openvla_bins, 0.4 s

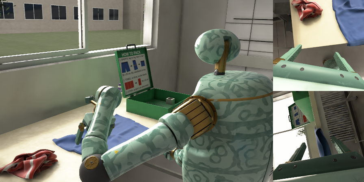R 143 292 1525, -49 -24 84, -3 96 26, 87. L -174 188 1039, -36 80 48, 79 -1 61, 110. Base. Camera 684, 3 -96 -27

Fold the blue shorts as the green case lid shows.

122 125 139 127 127 128 202 128 128 128 128 128 128 255 128 128 128
